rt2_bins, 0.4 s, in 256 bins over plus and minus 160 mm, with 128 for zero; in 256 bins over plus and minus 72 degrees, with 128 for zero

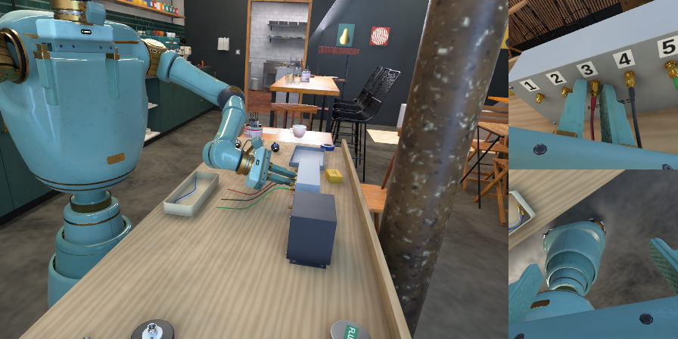R 385 -224 1161, 0 0 -100, 0 -100 0, 110. L 635 193 921, 80 52 -31, 27 -76 -59, 15. Base. Camera 947 -591 1255, -45 82 -35, 87 50 5

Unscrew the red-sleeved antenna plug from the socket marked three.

0 128 128 128 128 128 128 0 128 127 128 161 139 130 226 128 128 128
